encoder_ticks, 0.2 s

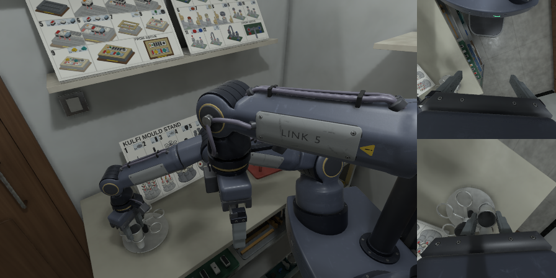R joints -12 71 -33 39 11 74 26, 674 -195 102, 0 0 -100, 49 87 0, 42. L joints -41 20 0 86 -15 88 43, 377 25 376, 0 0 -100, 0 100 0, 110. Torso joints 586. Base. Camera 424 317 727, -5 -86 -51, -99 11 -9
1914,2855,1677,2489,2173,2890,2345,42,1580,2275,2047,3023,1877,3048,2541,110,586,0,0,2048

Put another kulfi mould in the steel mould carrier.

1914,2856,1677,2494,2173,2883,2344,32,1580,2276,2047,3022,1877,3048,2541,110,586,0,0,2048
